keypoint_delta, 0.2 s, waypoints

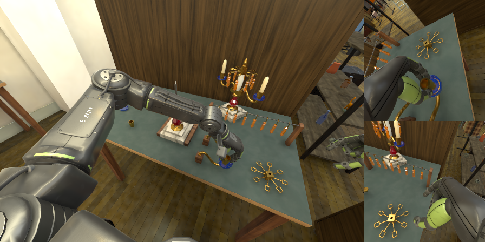R 477 370 248, -46 87 21, 41 0 91, 34, tips 15 13 124, 16 80 126, 6 43 74, -10 40 66, -21 39 59. L 180 483 314, -7 100 3, -100 -7 -2, 20, tips 15 -28 124, 24 -63 126, 6 -64 125, -9 -40 58, -21 -40 53. Base. Head 24 42. Camera 572, 0 67 74, 100 0 0

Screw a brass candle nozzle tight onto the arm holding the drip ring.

R500500500501500505497500497t500500500i500500500m500500499r500500500l500500500 L502500502517500513481499483t501484495i498510497m500506497r500499499l500499498 B500501500
